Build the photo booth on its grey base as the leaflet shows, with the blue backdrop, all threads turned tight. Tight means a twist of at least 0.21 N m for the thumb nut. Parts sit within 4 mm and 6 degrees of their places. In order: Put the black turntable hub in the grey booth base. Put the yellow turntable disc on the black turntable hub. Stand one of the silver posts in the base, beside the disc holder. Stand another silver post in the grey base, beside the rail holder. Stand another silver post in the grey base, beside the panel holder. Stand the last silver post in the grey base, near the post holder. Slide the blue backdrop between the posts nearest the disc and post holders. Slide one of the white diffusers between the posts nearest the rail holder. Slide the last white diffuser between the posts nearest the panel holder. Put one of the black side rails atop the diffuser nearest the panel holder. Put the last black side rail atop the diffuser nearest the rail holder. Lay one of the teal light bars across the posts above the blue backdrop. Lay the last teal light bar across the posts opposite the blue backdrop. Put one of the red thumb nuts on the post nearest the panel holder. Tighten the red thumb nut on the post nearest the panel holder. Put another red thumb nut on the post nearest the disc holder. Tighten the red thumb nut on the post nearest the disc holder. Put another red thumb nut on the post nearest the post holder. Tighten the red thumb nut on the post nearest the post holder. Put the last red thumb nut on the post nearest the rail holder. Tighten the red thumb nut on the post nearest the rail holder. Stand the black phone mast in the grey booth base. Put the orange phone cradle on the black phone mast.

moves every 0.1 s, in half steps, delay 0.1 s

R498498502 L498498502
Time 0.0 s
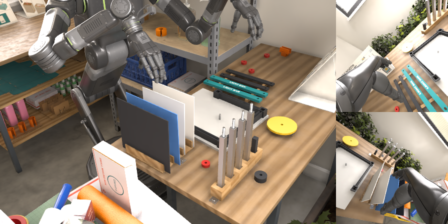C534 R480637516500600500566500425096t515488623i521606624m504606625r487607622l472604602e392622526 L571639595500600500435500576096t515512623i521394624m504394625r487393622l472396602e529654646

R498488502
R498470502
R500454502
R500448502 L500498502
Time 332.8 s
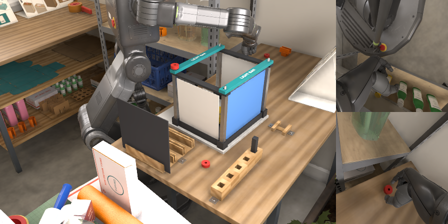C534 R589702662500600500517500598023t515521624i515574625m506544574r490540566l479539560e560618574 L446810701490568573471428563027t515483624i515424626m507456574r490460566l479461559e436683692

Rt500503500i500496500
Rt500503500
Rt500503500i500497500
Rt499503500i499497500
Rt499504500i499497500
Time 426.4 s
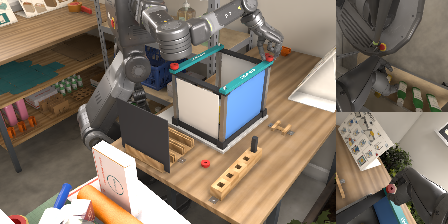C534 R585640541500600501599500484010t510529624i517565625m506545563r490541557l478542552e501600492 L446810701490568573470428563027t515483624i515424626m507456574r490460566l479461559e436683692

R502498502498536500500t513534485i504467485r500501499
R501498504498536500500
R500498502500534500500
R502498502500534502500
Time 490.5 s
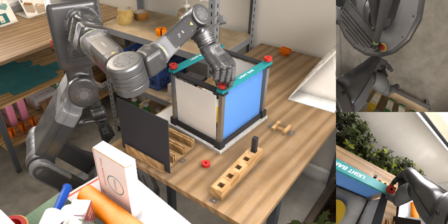C534 R537640494502600498564497423013t515526624i515563625m507545562r490543556l478542551e470607456 L396810656490568573471428563027t515483624i515424626m507456574r490460566l479461559e385684648

Rt500499500i500501500
Rt501499500i500502500
Rt501496500i500505500m500500501r500500501l500500501
R500498502t501496500i500506500m500499505r500498504l500499504
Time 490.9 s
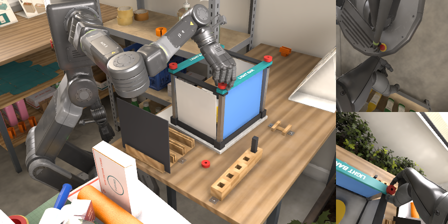C534 R537640494502600498564497424017t514524624i515567625m507545562r490543556l478542551e470607456 L396810656490568573471428563027t515483624i515424626m507456574r490460566l479461559e385684648

Rt500498500i500504500m500498507r500497505l501497504
Rm500498508r500498506l500499504
Rt500501500m500500506
Rm500500504l500500502
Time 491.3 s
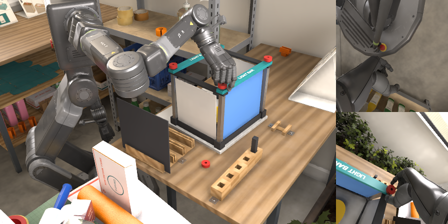C534 R537640494502600498564497424021t515521624i515572625m507543571r490540562l478540555e469607456 L396810656490568573471428563027t515483624i515424626m507456574r490460566l479461559e385684648

Rr500500502
Rr500500502l501500502
Rm499500501r500500502
Rr500500502l500500502
R501498504500498502500
R501498504500488502500
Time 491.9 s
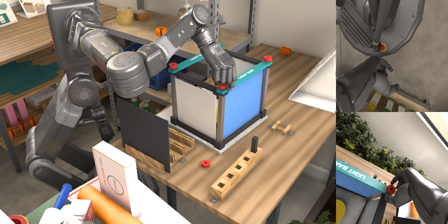C534 R537640494502600498564497424021t515521624i515572625m506543574r490540566l478540559e469607456 L396810656490568573471428563027t515483624i515424626m507456574r490460566l479461559e385684648

R501498504500470502500l501499501
R500500502500446500500
R500498502500430500500
R500498502500422500500
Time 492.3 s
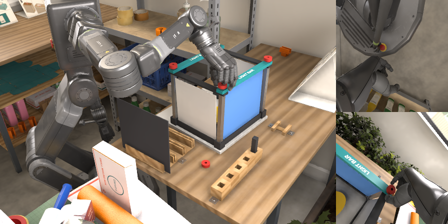C534 R537640494501600498582498442021t515521624i515572625m506543574r490540566l479539560e465605453 L396810656490568573471428563027t515483624i515424626m507456574r490460566l479461559e385684648

R502498502500420500500
R502498502500420498500e436480477
R502498502502424498500t500502500i500499500
R504496503502434498500t501508499i501492499m500500499r500500499l500501499
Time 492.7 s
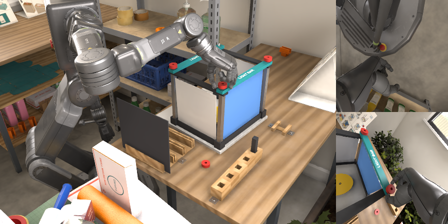C534 R537640494502600499600498492021t515522624i515572625m506543574r490540566l479539560e452600448 L395810656490568573471428563027t515483624i515424626m507456574r490460566l479461559e385684648

R504498501502452500500t500502500i500498500m500501500r500501500
R502498502500476500500t500508498i500492498m500501499r500501498l500500499
R501498504500492500500t499498501i499503501m500500501r500500501l500500501
Rr500500501
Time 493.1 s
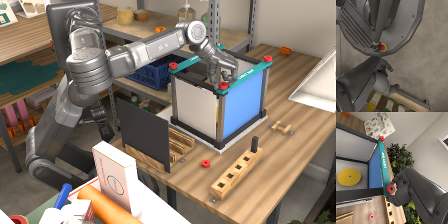C534 R537640494502600500598498520015t516526624i515567625m506544573r490541565l479539559e447599447 L396810656490568573471428563027t515483624i515424626m507456574r490460566l479461559e385684648

Rt499497501m500500501
R502500502t500499500
Rt500504500i500496500
Rt500507500i500493500
Rt500504500i500493500
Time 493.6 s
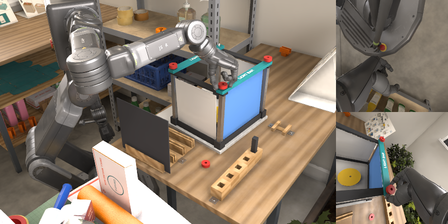C534 R537640494502600500598498520017t515524625i515569626m506543574r490541566l479539560e447599447 L396810656490568573471428563027t515483624i515424626m507456574r490460566l479461559e385684648

Rt500501499i500492499
Rt501514496i502486496m500500499r500500499l500500499
Rt503529490i504475490m500500497r500500497l500500497
Rt504536487i506470487
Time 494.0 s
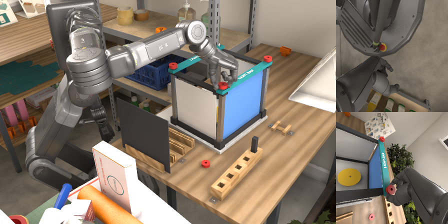C534 R537640494502600500598498520014t515525625i515564626m506543574r490541566l479539559e447599447 L396810656490568573471428563027t515483624i515424626m507456574r490460566l479461559e385684648

Rt503528491i504477491m500500497r500500497l501500497
Rt502520495i503484495m500500497r500500497l501501498
Rm500500497l501501498
Rm500500497r500500497l500500498
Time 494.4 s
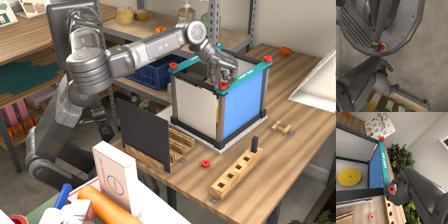C534 R537640494502600500598498520013t515526625i515564626m506544570r490541562l479540556e447599447 L396810656490568573471428563027t515483624i515424626m507456574r490460566l479461559e385684648

Rm500500497l500500498
R502498502500506500500m500500497r500500497l500500498
R502498502500518500500
R501498504500530500500m500500497r499501498l500501498
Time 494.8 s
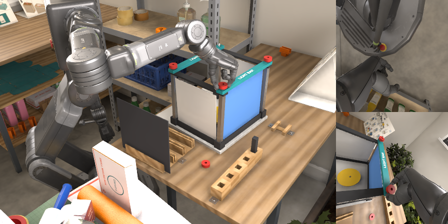C534 R537640494502600500598498518013t515526625i516565626m506544566r491540559l479540553e447599447 L396810656490568573471428563027t515483624i515424626m507456574r490460566l479461559e385684648

R501498504500534500500
R502498502500534500500
R502498502500534500500m500501499r500501499l500501499
R502498502498536500500
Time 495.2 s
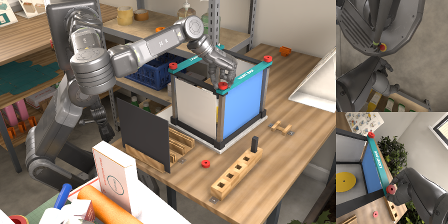C534 R537640494502600500600498495013t514526625i516565626m506544563r490541557l478541552e449599448 L396810656490568573471428563027t515483624i515424626m507456574r490460566l479461559e385684648

R501498504498536500500
R501498504498536500500t503520494r500501499
R501498504500534500500
R502498502500534500500
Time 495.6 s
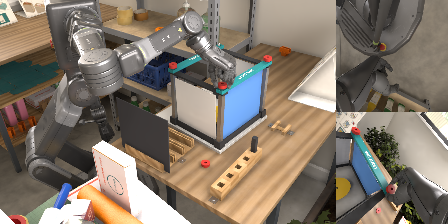C534 R537640494502600499596498471013t514526625i516565626m506545563r490542556l478542551e454601449 L396810656490568573471428563027t515483624i515424626m507456574r490460566l479461559e385684648

R502498502500534500500
R502498502500536502500
R501498504498536502500
R501498504498534500500
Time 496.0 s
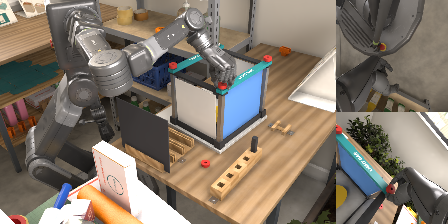C534 R537640494502600499586498449013t514527625i516565626m506545563r490543556l478542551e460603451 L396810656490568573471428563027t515483624i515424626m507456574r490460566l479461559e385684648

R501498504498534500500
R502498502500534500500t504519495i502483494
R502498502500536500500
R502498502500530500500
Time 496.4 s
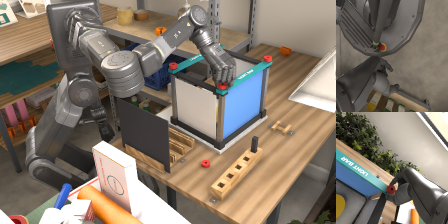C534 R537640494502600498572498430013t515527625i516565626m506545563r490543556l478542551e466605454 L396810656490568573471428563027t515483624i515424626m507456574r490460566l479461559e385684648

hold
hold
hold
hold
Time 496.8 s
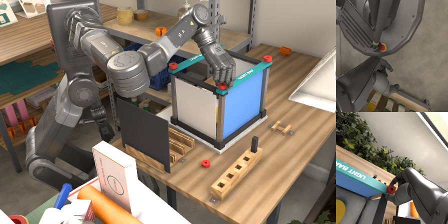C534 R537640494502600498564498423013t515527625i516565626m506545563r490543556l478542551e470607456 L396810656490568573471428563027t515483624i515424626m507456574r490460566l479461559e385684648

Rt502515496i501486496
R501498504t501506499i501495499
Rt500499500i500501500
Rt500499500
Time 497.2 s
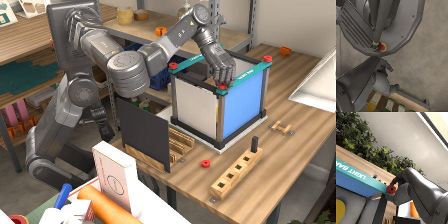C534 R537640494502600498564498423015t515526625i515567626m506545563r490543556l478542551e470607456 L396810656490568573471428563027t515483624i515424626m507456574r490460566l479461559e385684648

Rt500498500i500501500
Rt500498500i500502500
Rt500495500i500505500m500500501r500500501l500500501
Rt500497500m500499505r500500503l501498503
Rm500498507r500499503l501497504
Rm500499507r500498507l500499503
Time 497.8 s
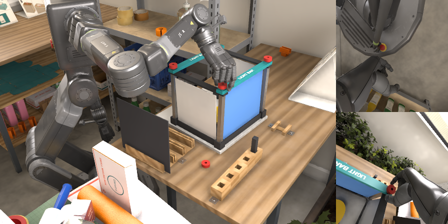C534 R537640494502600498564497423022t515521625i515572626m506544564r490542557l478542552e470607456 L396810656490568573471428563027t515483624i515424626m507456574r490460566l479461559e385684648

Rt500501500m500500506l500499502
Ri500499500r500500504l500500502
Rr500500502
Rm500500501r500500502l500500502
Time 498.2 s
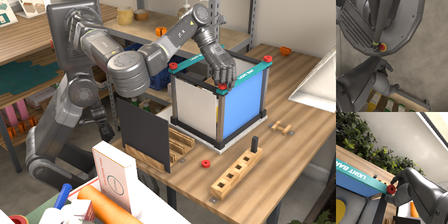C534 R537640494502600498564498423021t515522625i515572626m506543573r490541564l478540556e470607456 L396810656490568573471428563027t515483624i515424626m507456574r490460566l479461559e385684648

Rm500500501
Rl500500502
R502500502500496500500
R500500502500488500500
R500500502500470502500l501500501
R500498500500446500500
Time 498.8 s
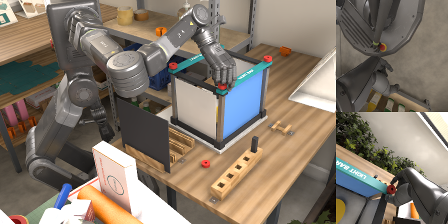C534 R537640494502600498567498425021t515522625i515572626m506543574r490541566l478540559e469606456 L396810656490568573471428563027t515483624i515424626m507456574r490460566l479461559e385684648

R500498500500428500500
R500498502500422500500
R501498504500420500500
R502498502502420500500
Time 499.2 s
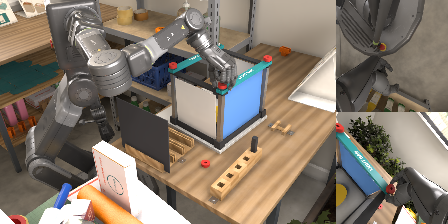C534 R537640494501600498592498460021t515522625i515572626m506543574r490540566l479539559e457602450 L396810656490568573471428563027t515483624i515424626m507456574r490460566l479461559e385684648

R502496502502424498500t500501500i500498500
R502496502502434498500
R504498503500452498500
R504498503500474500500
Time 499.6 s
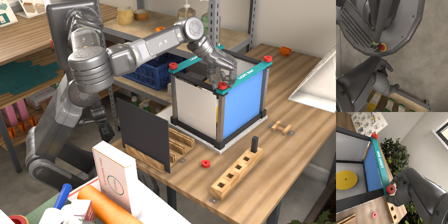C534 R537640494502600500600498509019t515522625i515571626m506543574r490540566l479539559e448597447 L396810656490568573471428563027t515483624i515424626m507456574r490460566l479461559e385684648

hold
hold
hold
Rt500506500i500493500
hold
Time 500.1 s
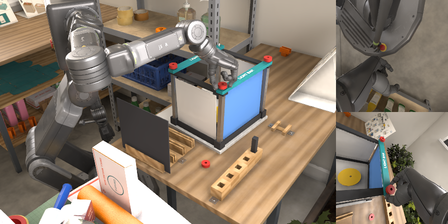C534 R537640494502600500598498521019t515523625i515570626m506543574r490540566l479539559e447597447 L396810656490568573471428563027t515483624i515424626m507456574r490460566l479461559e385684648

R502500502t500506499i500493499
R502500502t500506498i500493498
Rt502520494i503480493m500500498r500500498l500500498
Rt504532488i506469487m500500497r500500497
Rt504537484i507465482m500500497l500500497
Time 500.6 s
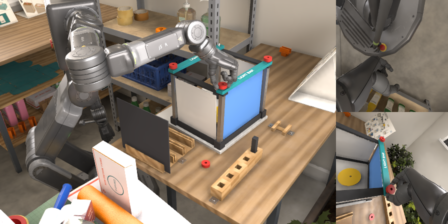C534 R537640494502600500598498520012t515527624i515564625m506543573r490540565l479540558e447597447 L396810656490568573471428563027t515483624i515424626m507456574r490460566l479461559e385684648

Ri507465483m500500497r500500497
Rm500500497r500500497l501501498
Rm500500497r500500497l501501498
Rm500500497r500500497l500501498
R502498502500502500500
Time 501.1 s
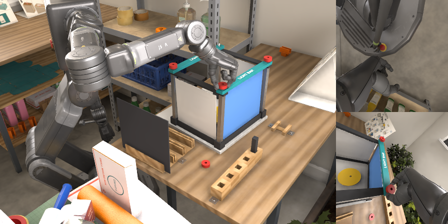C534 R537640494502600500598498520011t515528624i515563625m507543568r490540561l479540555e447597447 L396810656490568573471428563027t515483624i515424626m507456574r490460566l479461559e385684648

R502498502500512500500m500500497r500501497l500500498
R502498502500524500500
R501498504500532500500m500500497l500501498
R501498504500536500500m500501498r499501499
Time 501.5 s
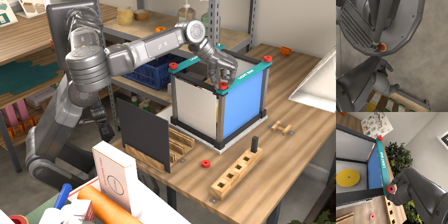C534 R537640494502600500599498513011t515528624i515563625m507543565r490541558l479541553e447597447 L396810656490568573471428563027t515483624i515424626m507456574r490460566l479461559e385684648

R502498502500536500500
R502498502500536500500
R502498502498534500500r500501499l500500499
R501498504498534502500
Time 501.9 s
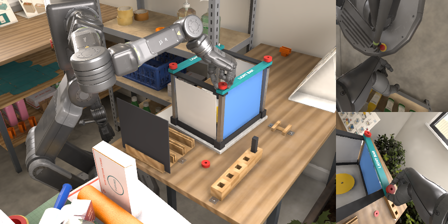C534 R537640494502600500599498489011t514528624i515564625m507544563r490542557l478542551e450598448 L396810656490568573471428563027t515483624i515424626m507456574r490460566l479461559e385684648

R501498504500536502500
R501498504500536500500
R502498502500534500500
R501498504498534500500
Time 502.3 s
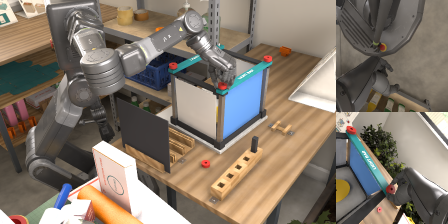C534 R537640494502600499594498465011t514528624i515564626m507544563r490543556l478542551e455601449 L396810656490568573471428563027t515483624i515424626m507456574r490460566l479461559e385684648

R501498504500536502500
R501498504500534502500
R502498502500534500500
R502498502498534500500
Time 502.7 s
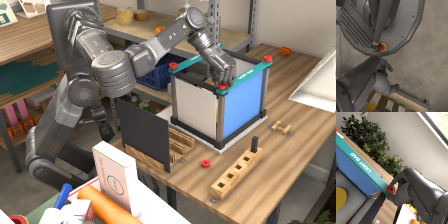C534 R537640494502600499583498444011t513528624i515564626m507544563r490543556l478542551e462604452 L396810656490568573471428563027t515483624i515424626m507456574r490460566l479461559e385684648

R502498502498536500500e534512517
R501498504500534502500t507536485m500501500
R501498504500524502500
hold
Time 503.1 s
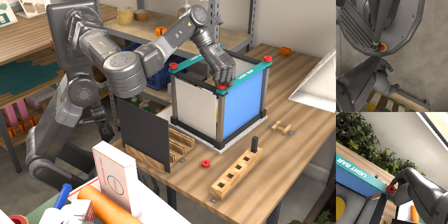C534 R537640494502600498567498426011t514528624i515564626m507545563r490543556l478542551e468606455 L396810656490568573471428563027t515483624i515424626m507456574r490460566l479461559e385683648

hold
hold
Rt503521494i503479493
Rt500502500i500498500
Rt500499500i500501500
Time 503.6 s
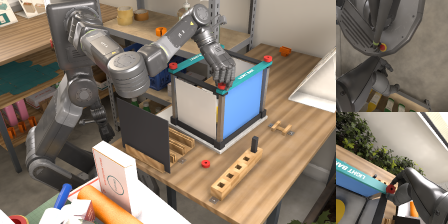C534 R537640494501600498564498423012t515528624i515564626m507545563r490543556l478542551e470607456 L396810656490568573471428563027t515483624i515424626m507456574r490460566l479461559e385683648

Rt500499500i500501500
R502500502t500499499i500501499
Rt500498499i500502499
Rt501494500i501506500m500500502r500498502l500499501
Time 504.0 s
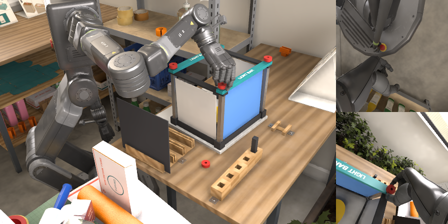C534 R537640494501600498564498423016t514525624i515567626m507545563r490543556l478542551e470607456 L396810656490568573471428563027t515483624i515424626m507456574r490460566l479461559e385683648

Rt501496500i500506500m500498506r500498506l501498505
Ri500503500m500498507r500500505l501499504
Rt500501500m500499507r500500503l501498504
Rm499500505r500500502l501498503
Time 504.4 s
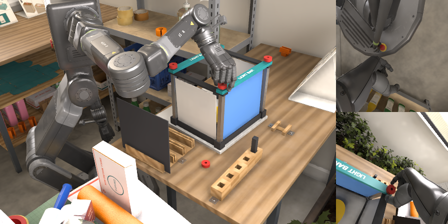C534 R537640494501600498564498423022t515521624i515572625m507543568r490541561l478540555e470607456 L396810656490568573471428563027t515483624i515424626m507456574r490460566l479461559e385683648

Rr500500502
Rm500500502r500500502l500500502
Rr500500502
Rr500500502
Rr500500502l500501501
R502498502500492498500
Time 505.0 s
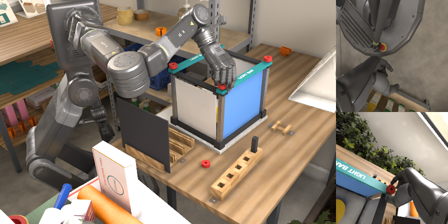C534 R537640494501600498564498423021t515522624i515572625m507543574r490541564l479538558e470607456 L396810656490568573471428563027t515483624i515424626m507456574r490460566l479461559e385683648

R501498504500482498500r500499501
R500498502500458500500
R500498502500436500500
R500498502500422500500
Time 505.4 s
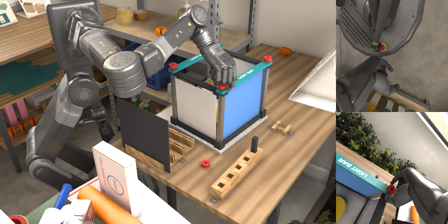C534 R537640495502600498573498432021t515522624i515572625m507543574r490540566l478539559e466606454 L396810656490568573471428563027t515483624i515424626m507456574r490460566l479461559e385683648

R502496502500420498500
R502498502500418500500e432474477
R502498502500420500500t500501500i500498500
R502498502500430498500t500504499i500496499
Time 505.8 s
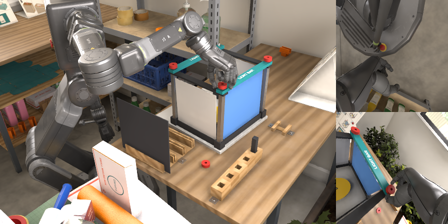C534 R537640494502600499598498479021t515522624i515572625m507543574r490540566l478539559e453600448 L396810656490568573471428563027t515483624i515424626m507456574r490460566l479461559e385683648

R502496502500442498500t500501500i500499500
R502498500502464498500t500504500i500496500
Rt501509498i501491498m500500497r500500497l501500498
R502498502500498500500t500499500i500501500m500500501r500501500l500500501
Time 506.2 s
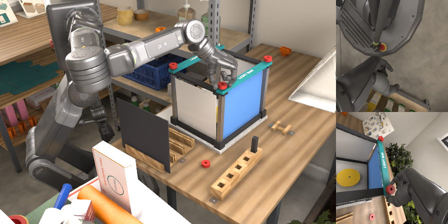C534 R537640494503600500598497519017t515524624i515570625m507543574r490540566l478539559e447597447 L396810656490568573471428563027t515483624i515424626m507456574r490460566l479461559e384684649

Rm500500501r500500501l500500501
Rt499496501i499504501
Rt500498501
Rt500504500i500496500
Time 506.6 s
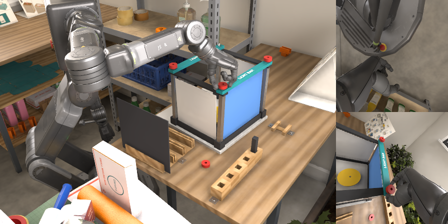C534 R537640494503600500598497520019t515523624i515571625m507543574r490540566l478539560e446597447 L396810656490568573471428563027t515483624i515424626m507456574r490460566l479461559e384684649

Rt500506500i500494500
Rt500506500i500494500
Rt500499500i500494500
Rt501511497i502488497m500500499r500500499l500500499
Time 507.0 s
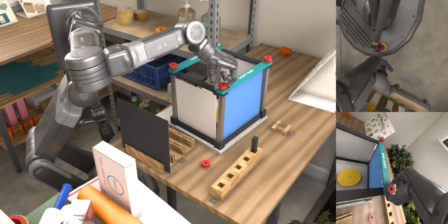C534 R537640494503600500598497520014t515526625i515567626m507543574r490540566l478539560e446597447 L396810656490568573471428563027t515483624i515424626m507456574r490460566l479461559e384684649

Rt502525492i504476491m500500497r500500497l501500497
Rt504538484i506467483
Ri506468484m500500497r500500497l501501497
Rt504538484i506467484m500500497r500500497
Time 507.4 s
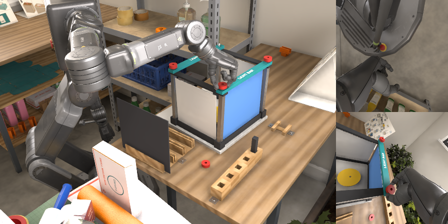C534 R537640494503600500598497520011t515527624i516563625m507543571r490540563l479539557e446597447 L396810656490568573471428563027t515483624i515424626m507456574r490460566l479461559e384684649

Rt505537484m500500497r500500497l500500498
Rm500500497r500500497l500500498
hold
Rm500500497r500501497l500501498
hold
